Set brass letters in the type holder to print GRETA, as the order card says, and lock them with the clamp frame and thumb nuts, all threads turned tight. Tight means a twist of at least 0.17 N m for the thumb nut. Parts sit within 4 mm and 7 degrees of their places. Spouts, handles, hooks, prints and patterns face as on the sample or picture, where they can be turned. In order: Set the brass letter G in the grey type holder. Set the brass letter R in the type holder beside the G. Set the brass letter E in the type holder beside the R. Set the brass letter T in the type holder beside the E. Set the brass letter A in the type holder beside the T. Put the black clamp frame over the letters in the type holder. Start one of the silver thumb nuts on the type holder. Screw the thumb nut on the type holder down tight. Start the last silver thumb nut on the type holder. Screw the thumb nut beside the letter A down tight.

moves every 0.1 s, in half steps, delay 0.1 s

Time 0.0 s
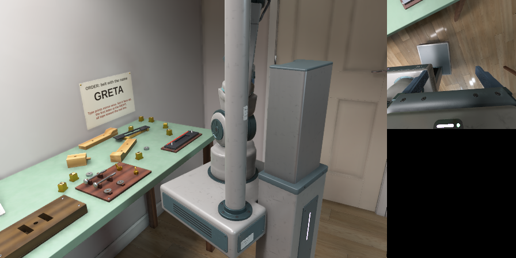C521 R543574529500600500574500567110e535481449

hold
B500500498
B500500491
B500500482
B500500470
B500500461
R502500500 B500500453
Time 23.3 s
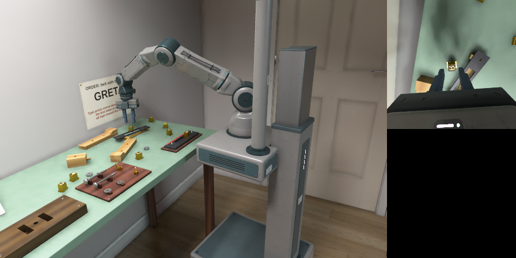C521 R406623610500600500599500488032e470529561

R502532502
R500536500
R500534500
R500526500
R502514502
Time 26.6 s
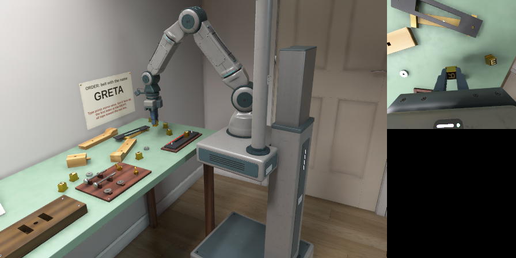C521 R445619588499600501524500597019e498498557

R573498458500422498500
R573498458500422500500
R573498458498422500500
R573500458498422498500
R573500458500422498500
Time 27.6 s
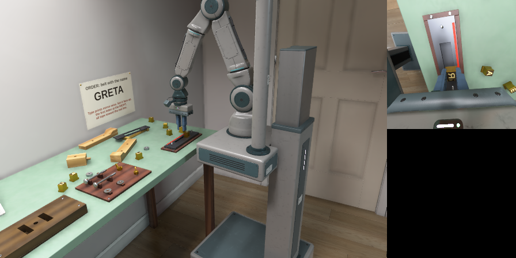C521 R480623569500600501416499554019e520486556

R502524504
R500512502
R500504500
hold
hold
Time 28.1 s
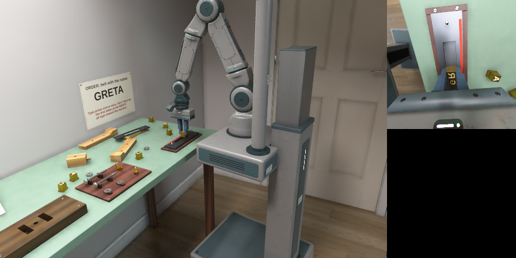C521 R480627570500600500414500552019e515489559

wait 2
R502504504
R504508506
R504510506
R502510502
R500510502
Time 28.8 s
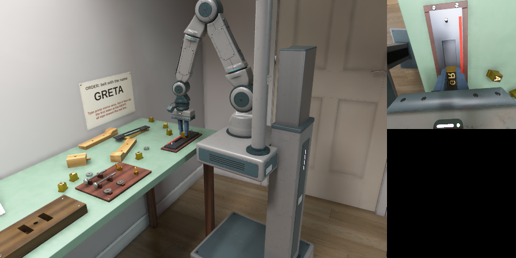C521 R481629570500600500414500552019e514489560

R500510502
R502506504
hold
hold
hold
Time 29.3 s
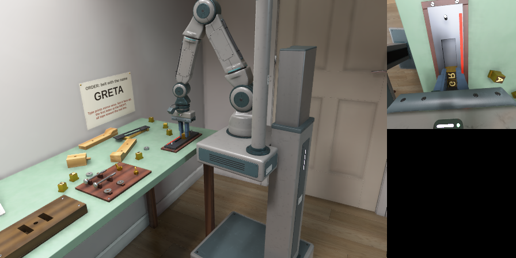C521 R481631571500600500414500552019e513490561

R500502502502500500516
hold
R500500500500500500500
hold
hold
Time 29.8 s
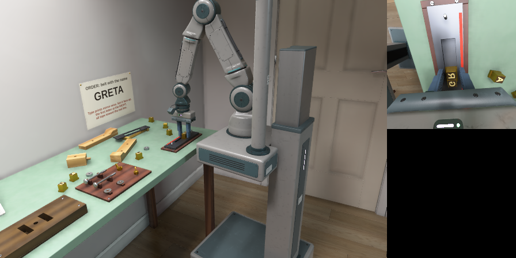C521 R481631571500600500414500552035e512490561

hold
R500486500
R500470504
R489448519500494500500
R475440540500488500503e543482489
R457458569500480500500
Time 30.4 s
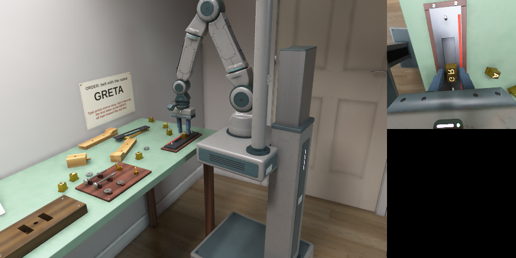C521 R481625572500600500414500551035e518488560

R447488588500474500500
R440508601500470498500
R440512603500470500500
R440510601500470500500
R442510601500470500500
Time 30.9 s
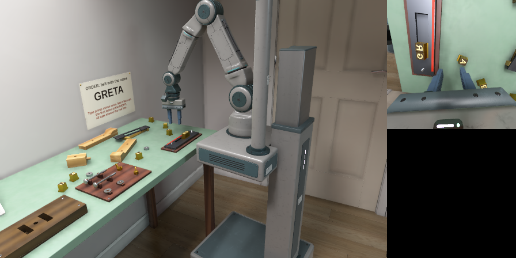C521 R468621593500600500405500531038e514492569

R445510592500472500500
R452508580502476502500
R464506559502482502500
R475504540500488502500
R488502523500494500500
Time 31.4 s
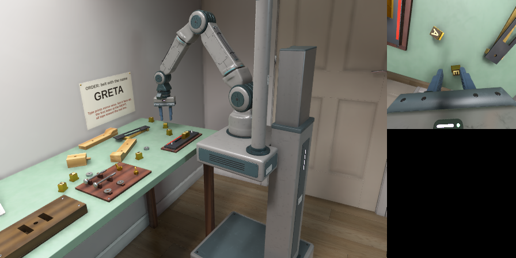C521 R455623615500600500400500509038e508501583

R493500511
hold
R498500500
hold
hold
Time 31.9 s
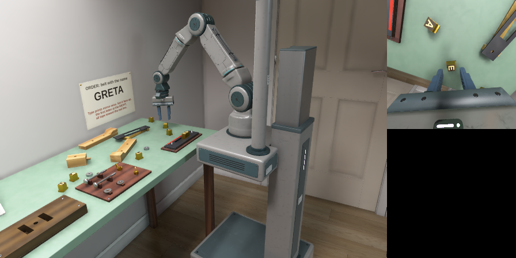C521 R453623618500600500400500506038e507503586

hold
R502510500
R502520502
R500530502
R500534502
R500530500
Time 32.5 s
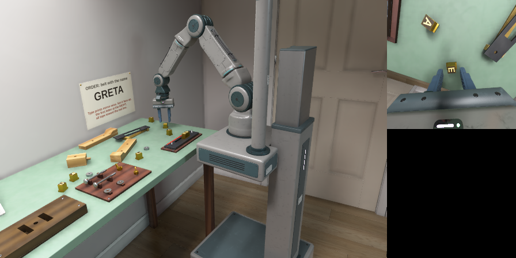C521 R453628618500600500400500506038e505505587

R500524500
R498514500
R500508500
hold
R502502500
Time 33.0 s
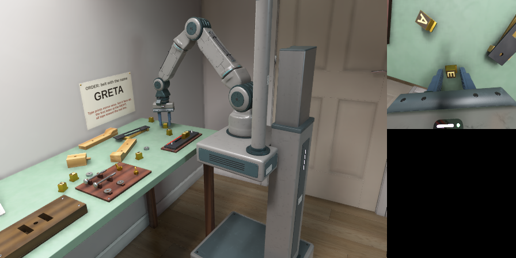C521 R453632618500600500400500506038e503507589

R500502500
hold
hold
hold
R500500500500500500461
hold
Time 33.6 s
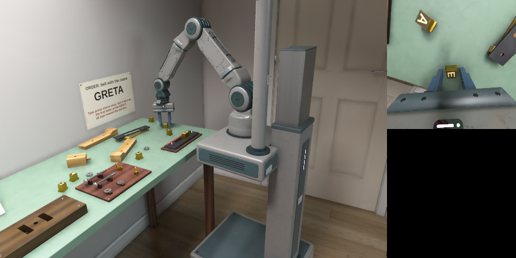C521 R453633618500600500400500506038e503508589

hold
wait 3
R500484500
R500466498500502500500
R504436494500512500500
R507422487500526500500
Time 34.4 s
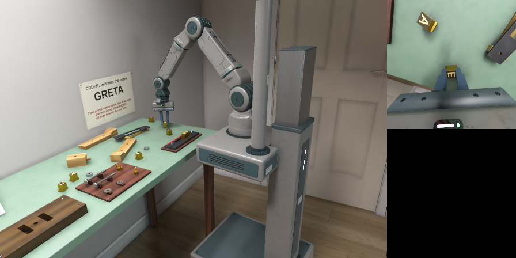C521 R453630618500600500400500507019e504506588

R512438475500548500500
R515472465500568500500
R517496459500578500500
R519500458500580500500e494482452
R519500458500580500500
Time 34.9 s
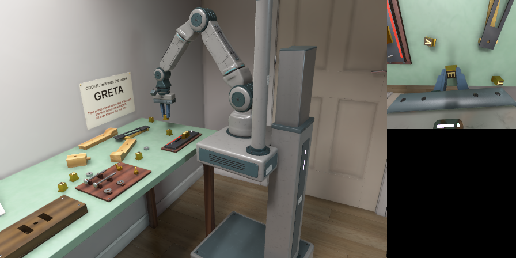C521 R456619612500600500413500549019e509498578

R517498459500578500500
R519500458500578500500
R519500458500580500500
R519500458500580500500
R519500458500580500500
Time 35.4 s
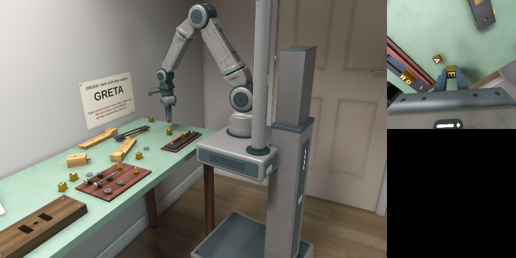C521 R461619601500600500464500593019e508494567

R519498458500580500500
R519498458500580500500
R517498461500578500500
R519500460500578500500
R519500458500580500500
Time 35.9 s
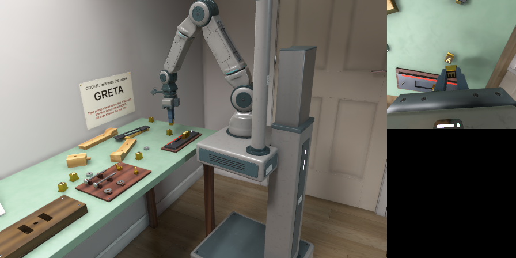C521 R465618591500600500531500595019e509491558

R519500458500580500500
R517500459500580500500
R519500458500580500500
R519500458500580500500e507494461
R519500458500580500500
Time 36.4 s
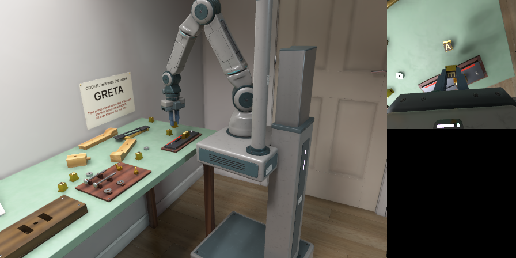C521 R470619580500600500585500553019e512489549

R517500459500578500500
R519498458500578500500
R519498458500580500500
R519502460500578500500
R516516467500570500500
